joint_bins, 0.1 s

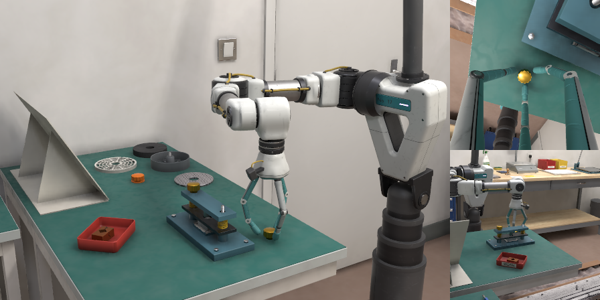R joints 99 21 -87 86 -89 93 -13, 552 22 19, 0 0 -100, -21 -98 0, 44, tips 0 -28 200, 25 14 199, -25 14 199. Torso joints 252. Camera 1344 970 607, -55 -78 -30, -82 57 -1

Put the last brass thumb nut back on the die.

128 128 128 128 128 128 128 51 128 129 128 127 128 128 129 128 128 128
